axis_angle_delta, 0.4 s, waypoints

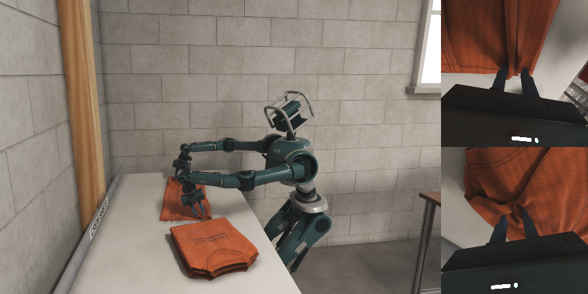R 658 -339 838, 24 0 -97, -89 39 -22, 31. L 561 196 830, -34 1 -94, -94 5 34, 29. Base. Camera 670 1663 1527, -14 -96 -23, -99 14 0

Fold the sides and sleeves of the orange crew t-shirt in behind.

right position: 0.4 -0.1 4.3; rotation: -0.16 -0.55 0.82 5.6; gripper: 3.3
left position: 1.9 0.4 3.6; rotation: -0.03 -1.00 -0.02 5.9; gripper: 3.4
base: 0.0 0.0 0.0
